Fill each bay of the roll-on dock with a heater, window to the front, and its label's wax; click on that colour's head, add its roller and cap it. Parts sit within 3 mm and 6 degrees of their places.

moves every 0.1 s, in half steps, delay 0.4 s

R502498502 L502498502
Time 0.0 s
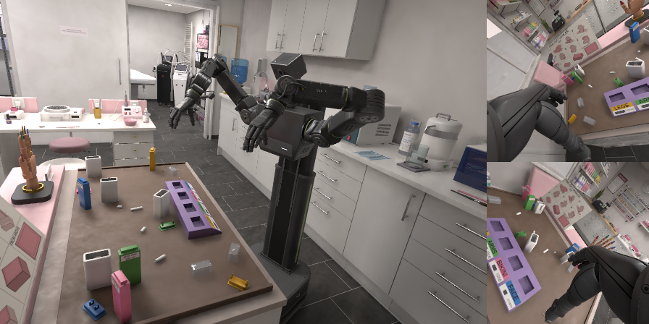C520 R446577546500600500434500425080t513490603i518589604m503590605r489590602l476588586e467519638 L520568469500600500566500575080t513510603i518411604m503410605r489410602l476412586e611531490

hold
R497494505496500499500
R490486510492502498500
R480478518486504497500
R469468528480506496500
R459462538475506493500
R447458550469508491500e489556580
R433458564463510490500e489572590
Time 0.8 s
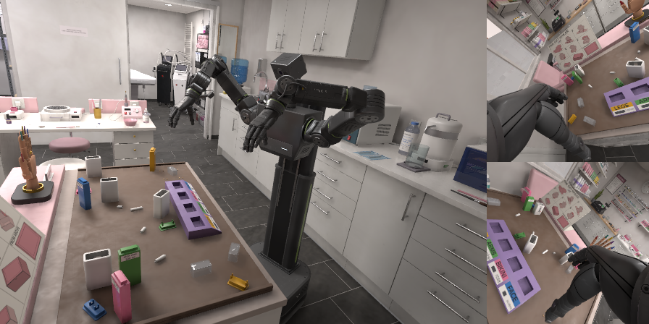C520 R445576547501600498433499425080t513490603i518589604m503590605r489590602l476588586e467520640 L520568469500600500566500575080t513510603i518411604m503410605r489410602l476412586e611531490

R415464582462514488500e492588596
R404478596462516486500e491604592
R397500603467516483500e489618580
R400528597472512480500e487628563 L502500500
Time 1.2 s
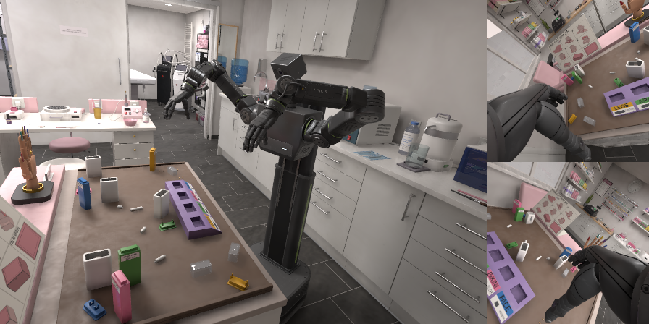C520 R436569554505598480430489430080t513490603i518589604m503590605r489590602l476588586e465529654 L520568469500600500566500575080t513510603i518411604m503410605r489410602l476412586e611531490

R410556579476506477500e482630539
R426578550479498475500e473634513
R447594511481488475500e464630484
R470600467484474478500e455626454 Le498500500
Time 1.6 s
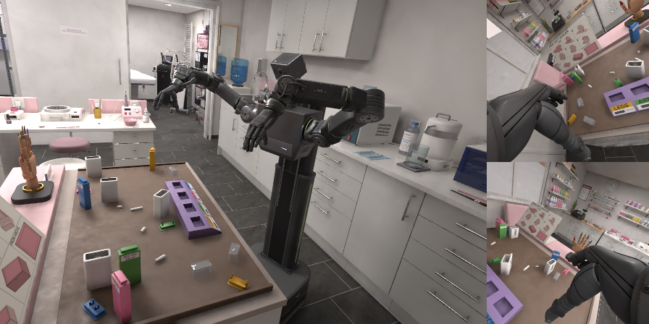C520 R420567570512591459423482439080t513490603i518589604m503590605r489590602l476588586e463549669 L520568469500600500566500575080t513510603i518411604m503410605r489410602l476412586e611531490

R496596422487462483500e447612423
R524580378490452490500e441596391
R549560345494442499500e440562369
R571538327498436508500e444532351
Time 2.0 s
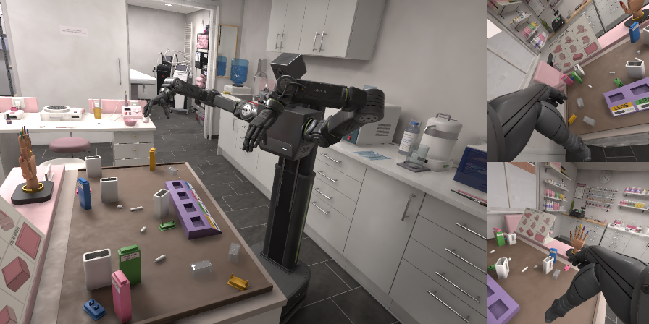C520 R409581574527582449423486437080t513490603i518589604m503590605r489590602l476588586e458571669 L520568469500600500566500575080t513510603i518411604m503410605r489410602l476412586e611531490

R584516324503432517500e451498343
R588504337506430528500e462466343
R578498363511432535500e474440351
R556498399514438540500e488424373 Le496500499
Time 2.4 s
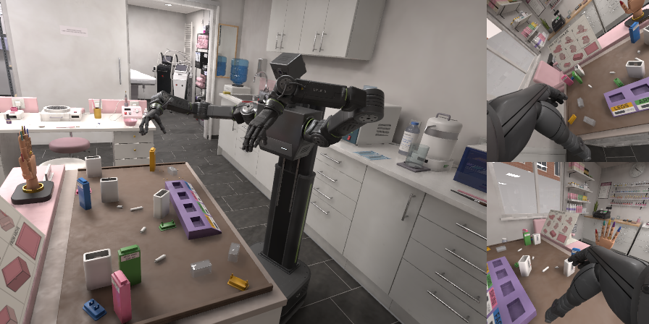C520 R415593551545578457446486417080t513490603i518589604m503590605r489590602l476588586e448583649 L519568469500600500566500575080t513510603i518411604m503410605r489410602l476412586e611531490

R526498436514446540500e500418396
R499494465512454539500e507416420
R478488487510460539500e512416435
R465478499508468539500e515420446
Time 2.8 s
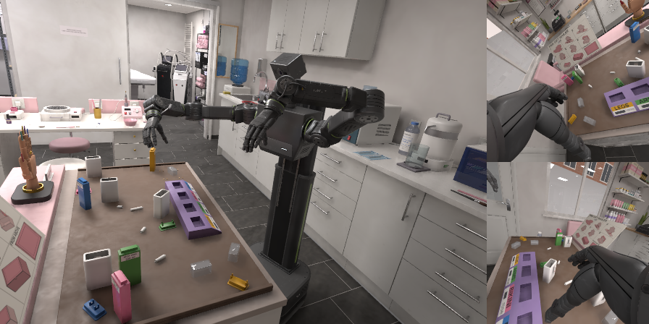C520 R427595529545586477480484403080t513490603i518589604m503590605r489590602l476588586e443579629 L520568468500600500566500575080t513510603i518411604m503410605r489410602l476412586e611531490

R460468508507472536500e519426457
R456458513505478534500e520434463
R460454516504482531500e520440472
R464454517502486527500e519450477
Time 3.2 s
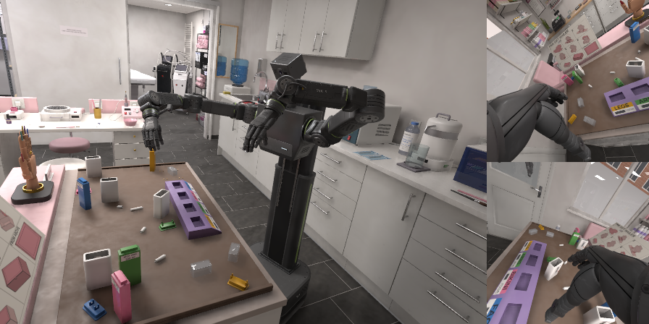C520 R425594523526596495513491401080t513490603i518589604m503590605r489590602l476588586e444562613 L520568469500600500566500575080t513510603i518411604m503410605r489410602l476412586e611530490

R470458516501490523500e514460481
R477466513500492518500e511470486
R486478509
R495488505501498506500
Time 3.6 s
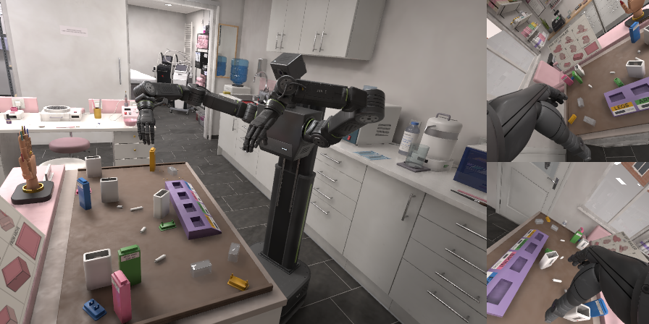C520 R418587525509600499525497403080t513490603i518589604m503590605r489590602l476588586e447552608 L520568469500600500566500575080t513510603i518411604m503410605r489410602l476412586e611531490

hold
hold
hold
hold
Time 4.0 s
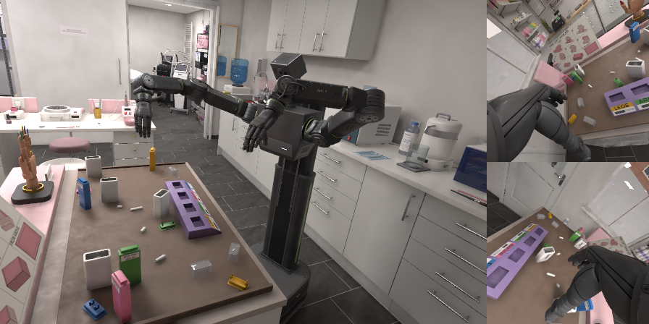C520 R414583527501600500529499404080t513490603i518589604m503590605r489590602l476588586e449548607 L520568469500600500566500575080t513510603i518411604m503410605r489410602l476412586e611531490

hold
R505498505
hold
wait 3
B502498501
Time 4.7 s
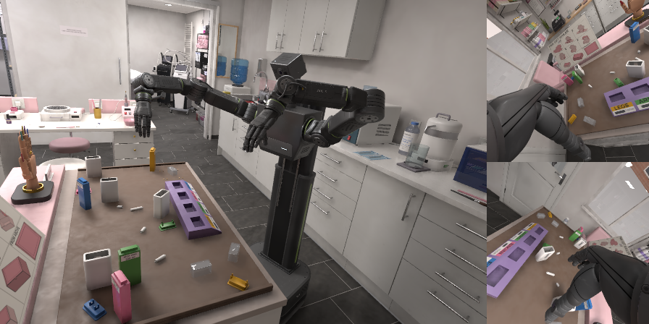C520 R414583527500600500529500404080t513490603i518589604m503590605r489590602l476588586e449547607 L520568469500600500566500575080t513510603i518411604m503410605r489410602l476412586e611531490

B509490506
B520479513
B530469520
B537463524
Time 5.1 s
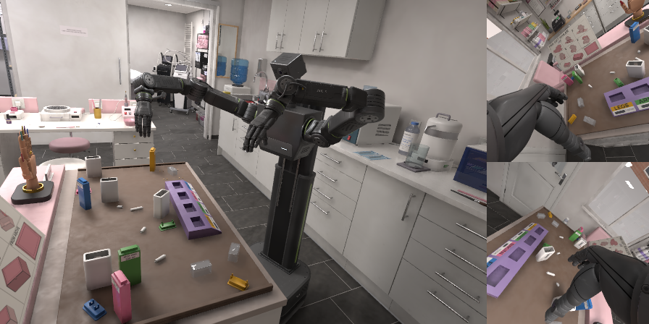C520 R414582527500600500529500404080t513490603i518589604m503590605r489590602l476588586e449547608 L520568469500600500566500575080t513510603i518411604m503410605r489410602l476412586e611531490

B541459526
B541459525
B536463523
R509492504 B528471519
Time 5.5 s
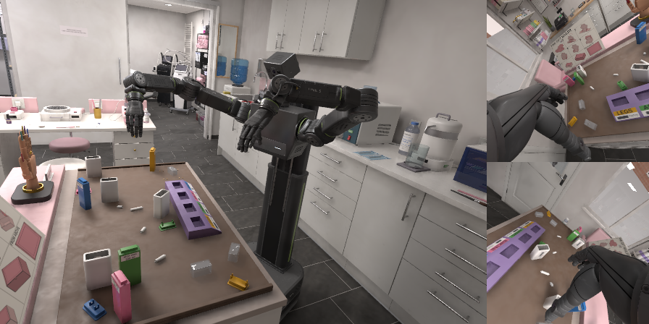C520 R402583518500600500534500406080t513490603i518589604m503590605r489590602l476588586e433548600 L511568465500600500562500578080t513510603i518411604m503410605r489410602l476412586e600530491

B518482512
B508493505
hold
hold
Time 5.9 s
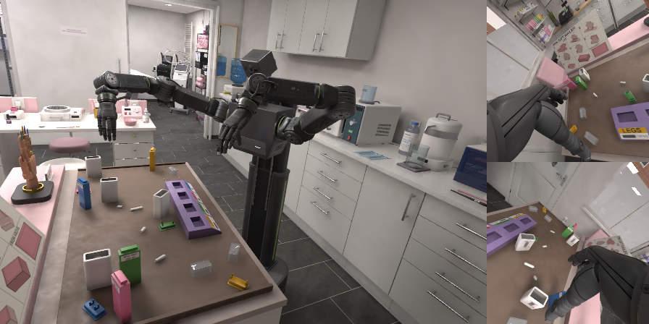C520 R386583507501600500539500408080t513490603i518589604m503590605r489590602l476588586e415547592 L498568460501600500557499582080t513510603i518411604m503410605r489410602l476412586e589531492

hold
hold
hold
hold
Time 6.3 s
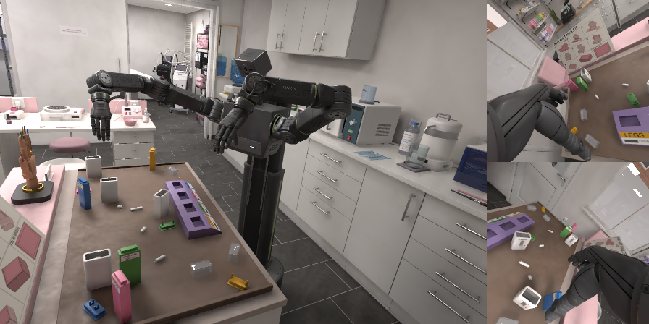C520 R385582504500600500541500409080t513490603i518589604m503590605r489590602l476588586e409547588 L498567459500600500556500583080t513510603i518411604m503410605r489410602l476412586e586531492

hold
hold
R504498503
hold
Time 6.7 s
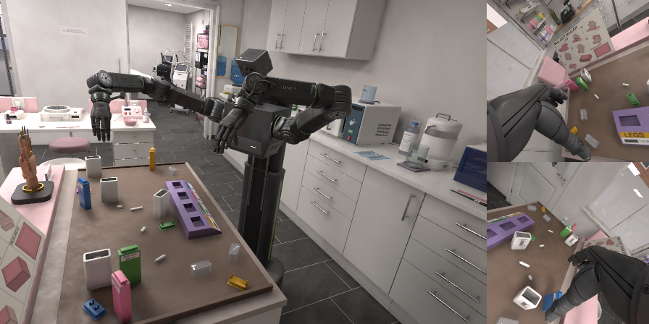C520 R384583503500600500541500409080t513490603i518589604m503590605r489590602l476588586e409547588 L496568459500600500556500583080t513510603i518411604m503410605r489410602l476412586e585531492

hold
hold
R504518503
R504540503
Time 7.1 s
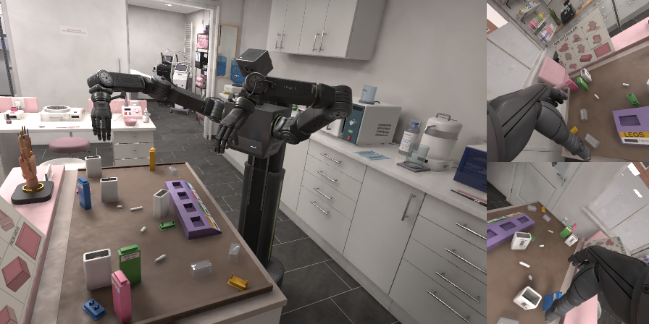C520 R385582504500600500541500409080t513490603i518589604m503590605r489590602l476588586e409547588 L497568459500600500556500583080t513510603i518411604m503410605r489410602l476412586e585531492

R502568502
R500586502t500502501i500498501m500497500r500497500l500498501
R500596502t500508501i500492501m500492500r500492500l500494503
R502600502t500511501i500488501m500488500r500488500l500492504
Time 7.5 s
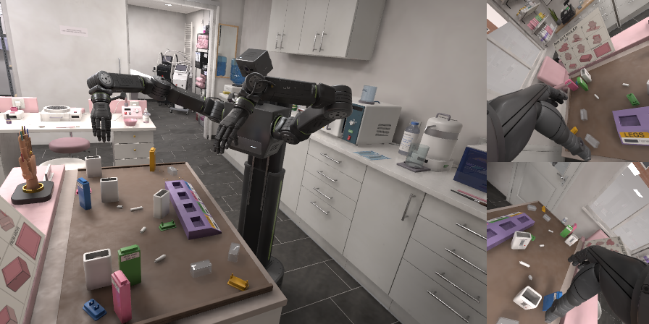C520 R385584504500600500541500409080t513490603i518589604m503590605r489590602l476588586e409547588 L497568459500600500556500583080t513510603i518411604m503410605r489410602l476412586e585531492

R502598502t500512500i500488500m500488500r500488500
R502598502t500505501i500499500m500499500r500495500l501496502
R502594500t501525499i500489501m500494500r500495500l501494502e496540491
R502586500t500504500i500496500
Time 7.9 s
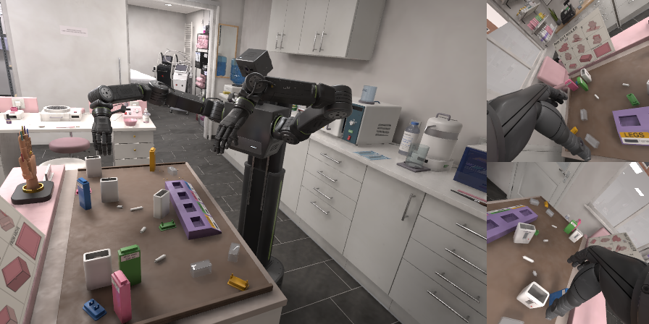C520 R384600503500600500541500409072t513497605i518581606m503582605r490582602l476583588e405555590 L497568459500600500556500583080t513510603i518411604m503410605r489410602l476412586e585531492

R502566502t501518498i500490500m500494500
R502544502t500491499i500502499m500498500
hold
R504508503t499490500
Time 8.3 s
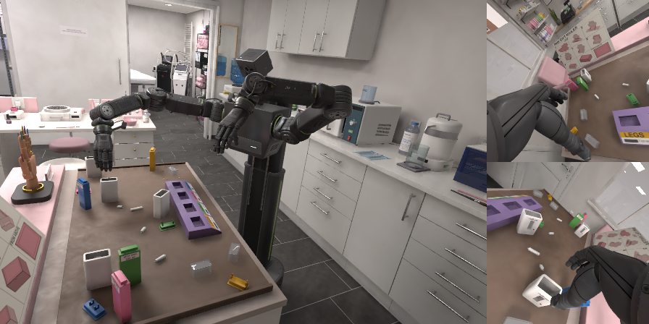C520 R384616503500600500541500409045t513514605i518571606m503575605r490574602l477576591e404562590 L497568459500600500556500583080t513510603i518411604m503410605r489410602l476412586e585530492

hold
hold
hold
R502508500
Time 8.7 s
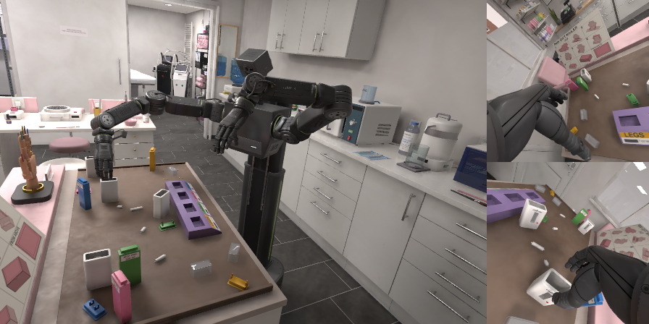C520 R384622503500600500541500409052t513507604i518572605m503573605r490574602l477575591e404565589 L497568459500600500556500583080t513510603i518411604m503410605r489410602l476412586e585530492

R502520500
R502538500
R502548502t500503500i500497500m500497500r500497500l500497500
R502546502t500509500i500491500m500492500r500492500l500491500
R502534502t500513500i500488500m500488500r500488500l500488500
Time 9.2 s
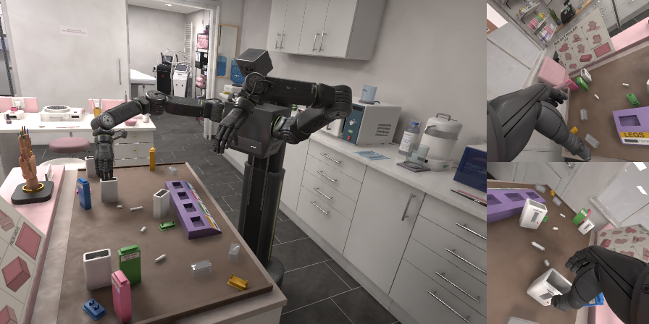C520 R384623503500600500541500409053t513506604i518573605m503573605r490574602l477575591e404566589 L497568459500600500556500583080t513510603i518411604m503410605r489410602l476412586e585530492

Rt500512500i500488500m500488500r500488500l500489500
Rt500502500i500499500m500499500r500494500l500495500
Rt501507498i500497499m500499499r500496500l500497500
R502502502t501515496i500494498m500498498r500498499
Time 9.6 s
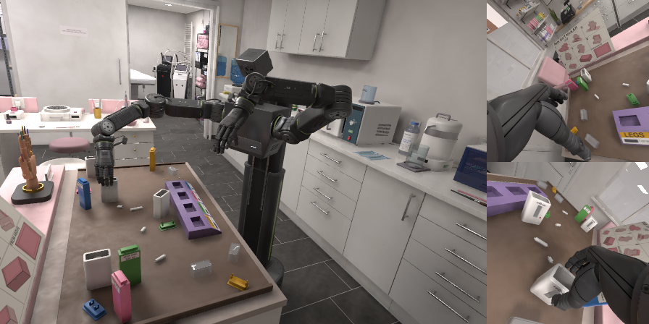C520 R384630503500600500541500409043t513511604i518567605m503568605r490569602l477568592e404570588 L497568459500600500556500583080t513510603i518411604m503410605r489410602l476412586e585530492

Rt501519495i500491498m500496498r500497499
Rt501517496r500496499
Rt501518496i499490498m500495499r500497499
R504498501500502500500
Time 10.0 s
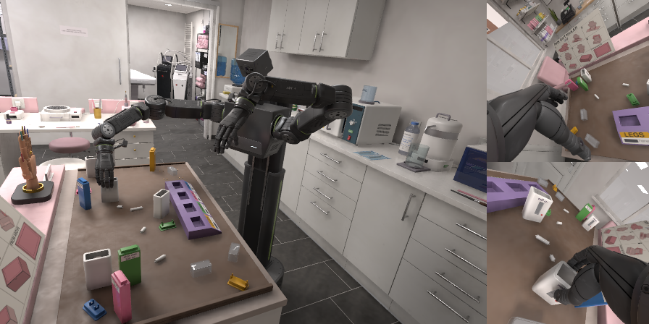C520 R384632503500600500541500409034t513516604i518562605m503563605r489561602l477561592e404570588 L497568459500600500556500583080t513510603i518411604m503410605r489410602l476412586e585530492

R512490501500506500500
R525478497500514500500e498472510
R550460494500526500500e497452526
R572442489500536502500e500434531
R588430488498544500500e504424529
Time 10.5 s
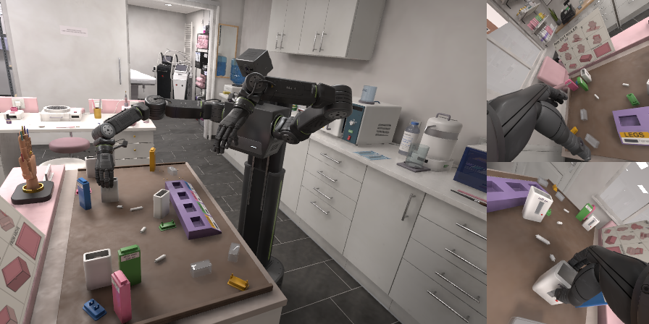C520 R385632503500600500540500408031t513518604i517561605m503561605r489561602l477560592e404570589 L497568459500600500556500583080t513510603i518411604m503410605r489410602l476412586e585530492

R597426486498548500500e508428518
R599426484498550500500e513434507
R599428484500550498500e515448497
R598428482500550498500t499518495l500499500e519450486
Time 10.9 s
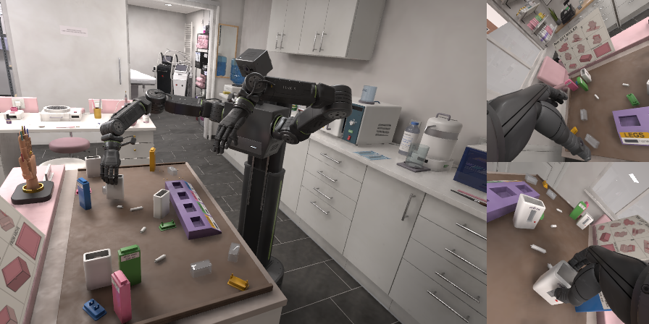C520 R392626502499600501526501403031t513518604i517561605m503561605r489561602l477560592e403564592 L497568459500600500556500583080t513510603i518411604m503410605r489410602l476412586e585530492

R597428484498550500500
R595426483498550500500
R597428484498550500500
R597432484500552500500
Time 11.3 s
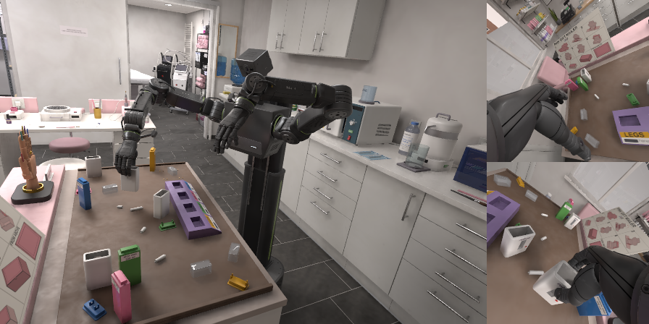C520 R410613499500600501495501400031t513518604i517561605m503561605r489561602l477560592e406550594 L497568459500600500556500583080t513510603i518411604m503410605r489410602l476412586e585531492

R597440484500552500500
R597460484500552500500e567442434
R597482484500550500500e571452427
R595512485500550500500e575468418
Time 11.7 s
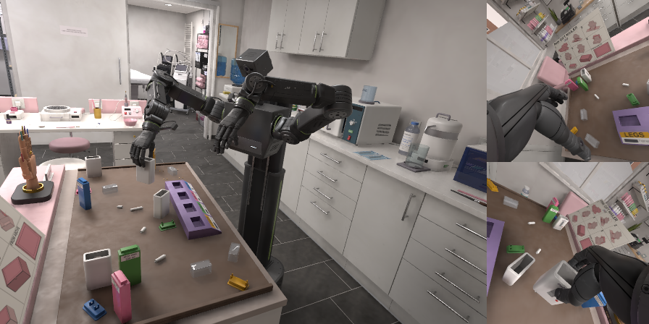C520 R426601496499600500467500406031t513518604i517561605m503561605r489561602l477560592e412539588 L497568459500600500556500583080t513510603i518411604m503410605r489410602l476412586e585530492

R595538485500550500500e576488410
R595560485500550500500e580506402
R595572485498548500500e585520399
R591578486498546500500t498518495i501490498r501498500e583530405
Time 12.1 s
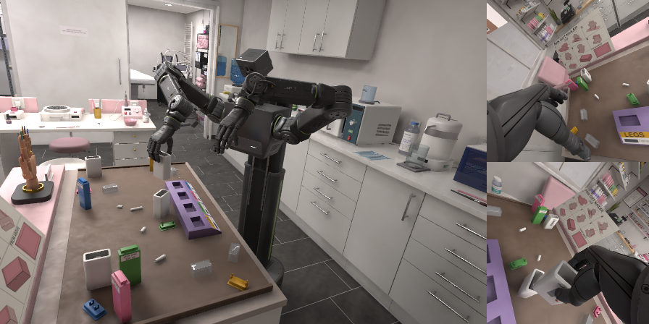C520 R443597493499600500441500420031t513518604i517561605m503561605r489561602l477560592e424530577 L497568459500600500556500583080t513510603i518411604m503410605r489410602l476412586e585530492

R582578489498542500500e577540414
R559572494500530500500e557542434
R533564499500518500500e534540454
R514546503e516528475
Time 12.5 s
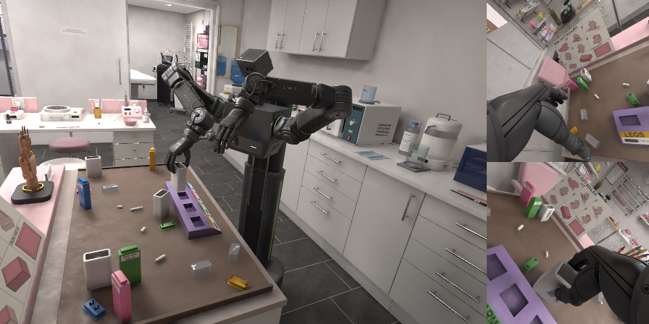C520 R458608489499600500420500439031t513518604i517561605m503561605r489561602l477560592e437532561 L497568459500600500556500583080t513510603i518411604m503410605r489410602l476412586e585530492

R504526503e505518487
R500510502e501508494
R500502502
hold
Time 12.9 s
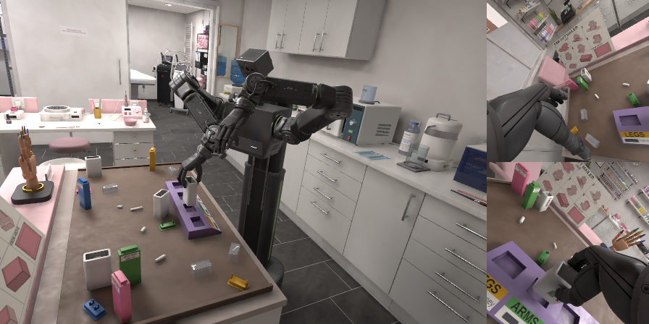C520 R466620488499600501413500451031t512518604i518561605m503562605r490561602l477560592e445538551 L497568459500600500556500583080t513510603i518411604m503410605r489410602l476412586e585530492

hold
Rt500518496
hold
hold
hold
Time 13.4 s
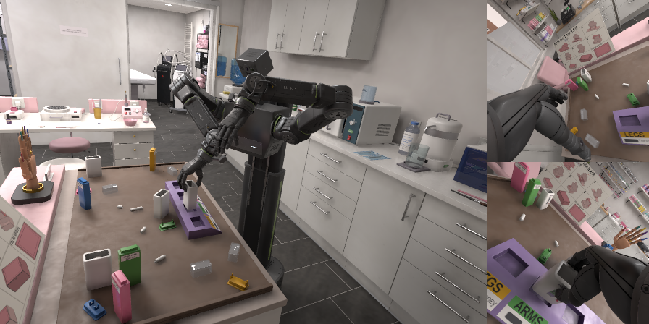C520 R466621488499600500413500451031t512518604i518561605m503562605r490561602l477560592e445539551 L497568459500600500556500583080t513510603i518411604m503410605r489410602l476412586e585530492

R497498504
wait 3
R499498504500502498500
R499500504499506496500
R499504506499512496500
R499506506499510496500
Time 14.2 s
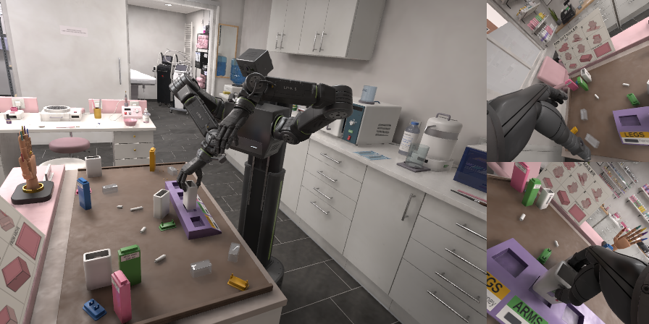C520 R466621488499600500413500451031t512517604i518561605m503561605r490561602l477560592e445539551 L497568459500600500556500583080t513510603i518411604m503410605r489410602l476412586e585530492

R499510504
R499510504
R500510502
R499510504t501518495i499491498r500497500l501499500
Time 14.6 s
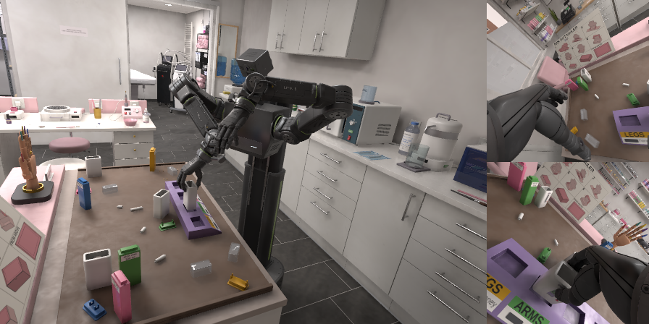C520 R466622489502600500411502455031t512517604i518561605m503561605r490561602l477560592e445539551 L497568459500600500556500583080t513510603i518411604m503410605r489410602l476412586e585530492

R500510502e495518495
R499512504
R499512504
R499512504
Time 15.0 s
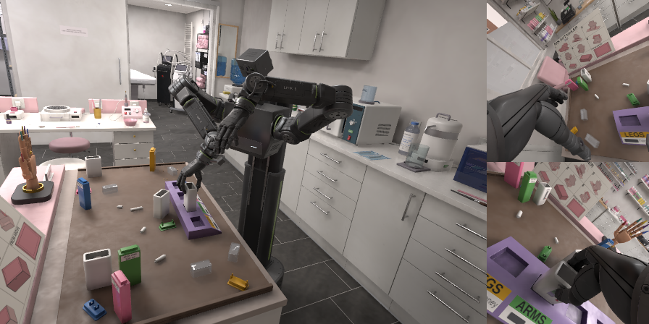C520 R466624489502600500410502456031t512517604i518561605m503561605r490561602l477560592e445541550 L497568459500600500556500583080t513510603i518411604m503410605r489410602l476412586e585530492

R500510502
R500510502
R500510502
R499508504
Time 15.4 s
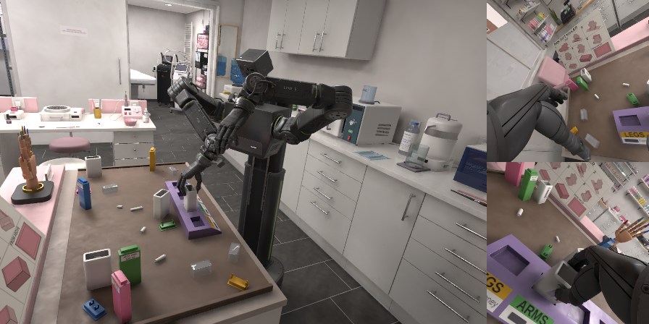C520 R466626489502600500410502456031t512518604i517561605m503562605r490561602l477561592e444543549 L497568459500600500556500583080t513510603i518411604m503410605r489410602l476412586e585531492

hold
hold
hold
R500502502t501514497i500493499m500497500l500499500
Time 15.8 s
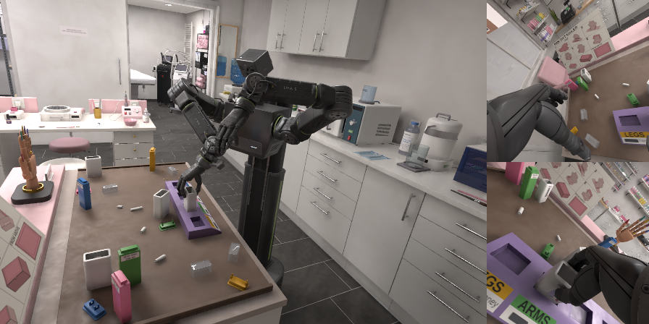C520 R466628489502600500410502456031t512518604i517561605m503562605r490561602l477561592e444544549 L497568459500600500556500583080t513510603i518411604m503410605r489410602l476412586e585531492

Rt500505499i500498500m500499500r500499500l500499500
Rt500499500i500501500m500501500r500501500l500501500
R499502504t500499500i500501500r500502500l500502500
Rt500499500i500502500m500502500r500503500l500503500
R499496504t500498500i500503500m500503500r500503500l500503500
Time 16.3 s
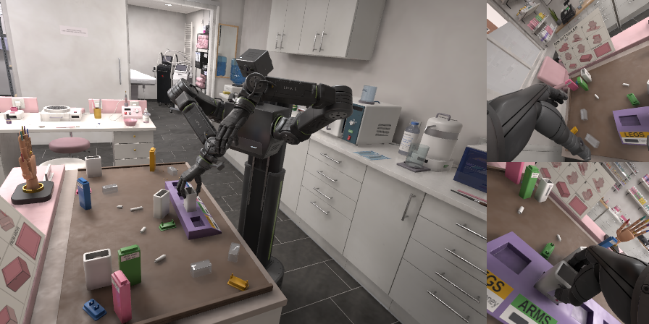C520 R466628489502600500410502456031t513517604i518561605m503562605r490561602l477561592e444544549 L497568459500600500556500583080t513510603i518411604m503410605r489410602l476412586e585531492

R500480502t500494500i500506500m500506500r500507500l500507500
R499458504t500493500
R494434507500498500500t500495500m500504500l500506500
R485416511500494500500t500498500i500502500l500504500e493442535
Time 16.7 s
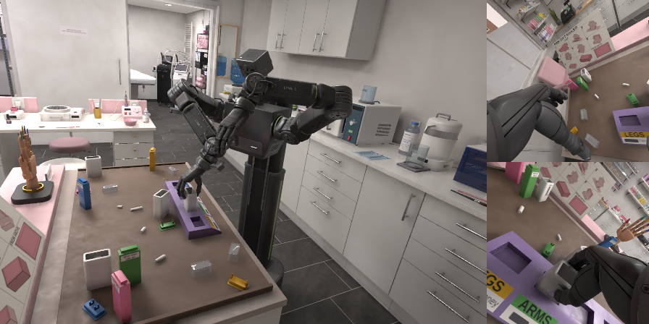C520 R466629489502600500410502456036t513515604i518564605m503564605r490564603l477563592e444545549 L497568459500600500556500583080t513510603i518411604m503410605r489410602l476412586e585531492

R458410524502484500500e480426557
R433414537504474503500t500499500i500502500m500502500r500502500l500503500e457428577
R412438551505466503500t500497500i500503500m500503500r500503500e432450590
R400464557505462503500l500502500e419474593
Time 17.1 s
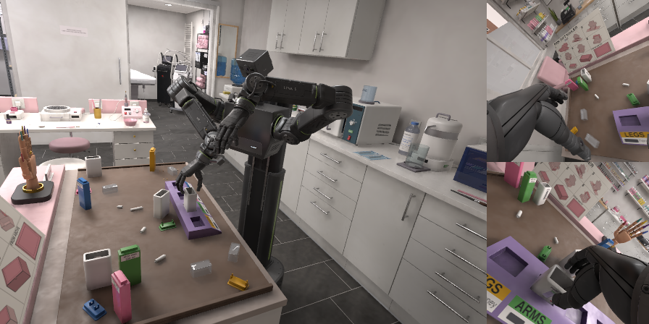C520 R465622489502600500410502456047t512509604i518569605m503569605r490570603l477570592e443542550 L497568459500600500556500583080t513510603i518411604m503410605r489410602l476412586e585531492

R396486558505460505500l500501500e413494594
R396494558505458505500i500501500e402520598
R398498558505458505500e396544605
R397500560505458505500e399560611
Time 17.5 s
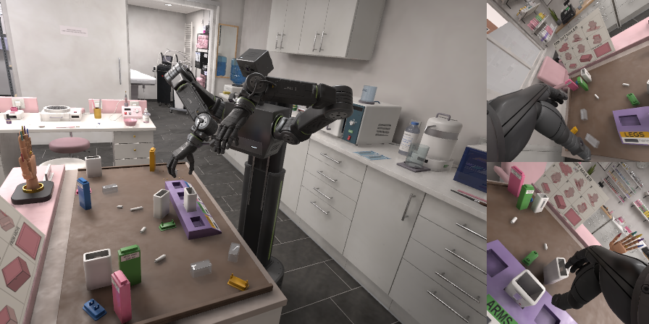C520 R452609496500600503420502440052t512507604i518572605m503572605r490572603l477574592e433529566 L497568459500600500556500583080t513510603i518411604m503410605r489410602l476412586e585531492

R397500560503460505500e408572616
R395500560503460507500e426566617
R395500560503460507500e441566616
R398498558503458507500e456564613
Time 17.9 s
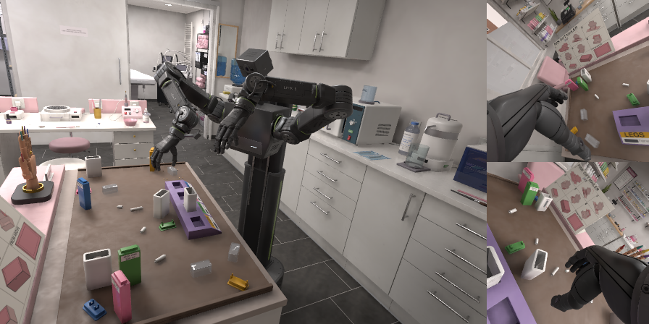C520 R435608505497600505437502423053t512506604i518572605m503572605r490573602l477575592e417534583 L497568459500600500556500583080t513510603i518411604m503410605r489410602l476412586e585531492

R398498558503458507500
R398500558502458509500
R396500558502460509500e485558591
R398500558500458508500
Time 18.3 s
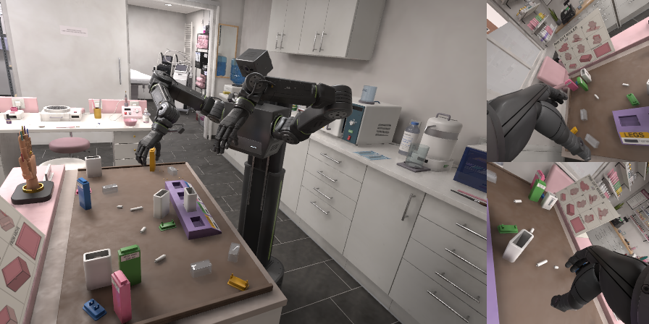C520 R417608515493600505456501410053t512506604i518572605m503572605r490573602l477575592e406546603 L497568459500600500556500583080t513510603i518411604m503410605r489410602l476412586e585531492

R397498560500458508500
R397498560500458508500
R398498558500458508500
R398500558500458508500
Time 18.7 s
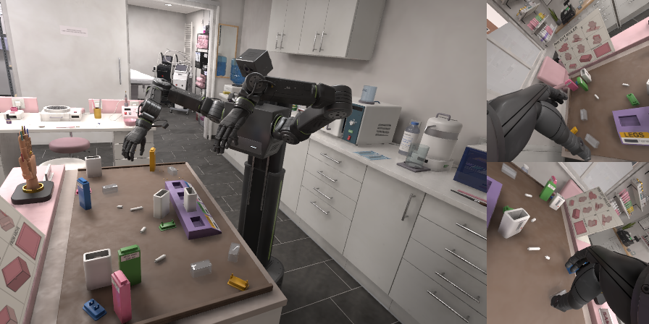C520 R400608524488599504479501402053t512506604i518572605m503572605r490573602l477575592e403555620 L497568459500600500556500583080t513510603i518411604m503410605r489410602l476412586e585531492

R398498558498458508500
R398500558498458508500
R398508558498458508500
R398522558498458508500e495506483
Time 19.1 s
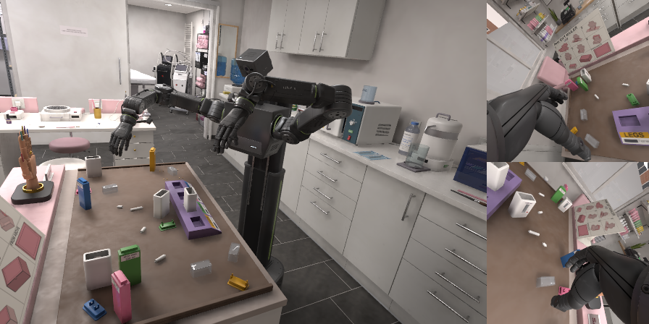C520 R382608534483599500503501400053t512506604i518572605m503572605r490573602l477575592e403562629 L497568459500600500556500583080t513510603i518411604m503410605r489410602l476412586e585531492

R400542559498458508500e492510470
R400556557498458508500
R404560555496460507500
R412556551496464507500
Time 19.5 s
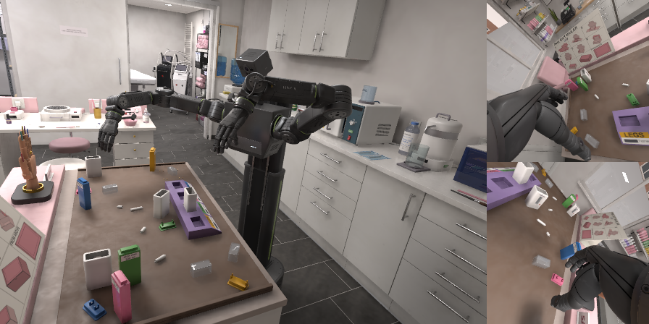C520 R364610543481598495527500404053t512506604i518572605m503572605r490573602l477575592e403565631 L497568459500600500556500583080t513510603i518411604m503410605r489410602l476412586e585531492

R435538537496474507500
R462522523499484506500
hold
hold
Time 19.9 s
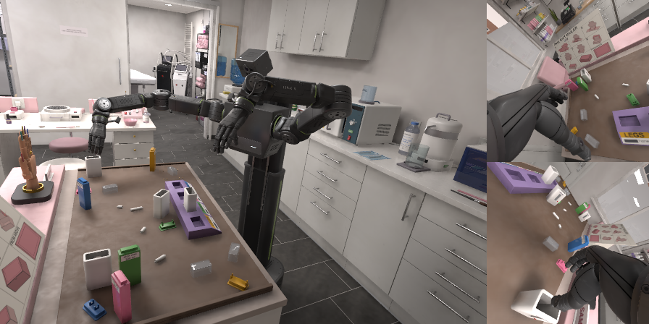C520 R348619552480597488548500412053t512506604i518572605m503572605r490573602l477575592e401568622 L497568459500600500556500583080t513510603i518411604m503410605r489410602l476412586e585531492

hold
hold
R502498500
hold
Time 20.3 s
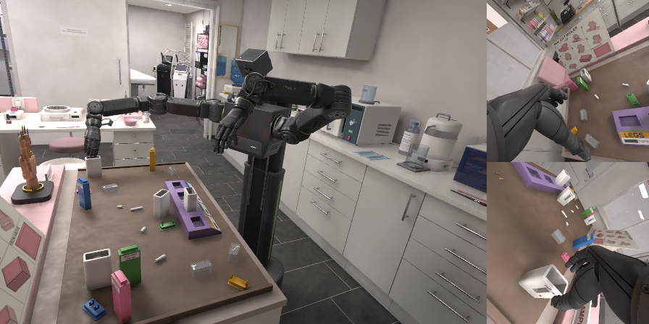C520 R343622555479597486554500416053t512506604i518572605m503572605r490573602l477575592e400571616 L497568459500600500556500583080t513510603i518411604m503410605r489410602l476412586e585531492

hold
R504508501
R506520499
R507538497
R507548497t500504500i500496500m500497500r500498500l500498500
R504544499t500509500i500491500m500492500r500492500l500493500
